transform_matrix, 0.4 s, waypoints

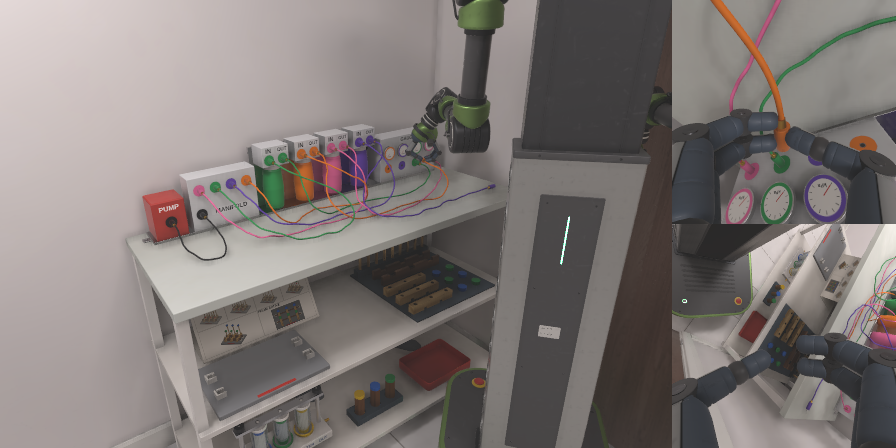R 169 -96 150, -13 63 -77, -11 76 64, 22, tips 0 -20 129, 12 19 131, -12 19 130. L 475 397 96, 23 5 -97, -32 95 -3, 5, tips 0 10 126, 12 -13 130, -12 -13 131. Base. Camera -1202 175 591, 87 29 -40, 30 -95 -4
right matrix: -0.985 -0.112 -0.131 0.169 -0.170 0.761 0.626 -0.096 0.029 0.639 -0.768 0.150; gripper: 0.022; thumb: 0.000 -0.020 0.129; index: 0.012 0.019 0.131; middle: -0.012 0.019 0.130
left matrix: -0.919 -0.322 0.228 0.475 -0.320 0.946 0.046 0.397 -0.231 -0.031 -0.973 0.096; gripper: 0.005; thumb: 0.000 0.010 0.126; index: 0.012 -0.013 0.130; middle: -0.012 -0.013 0.131
base: 0.000 0.000 0.000

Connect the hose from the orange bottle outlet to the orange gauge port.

right middle: -0.012 0.019 0.131
left matrix: -0.738 -0.654 0.164 0.448 -0.639 0.756 0.142 0.470 -0.217 0.000 -0.976 0.058; gripper: 0.000; thumb: 0.000 -0.002 0.119; index: 0.012 -0.001 0.124; middle: -0.012 0.000 0.124
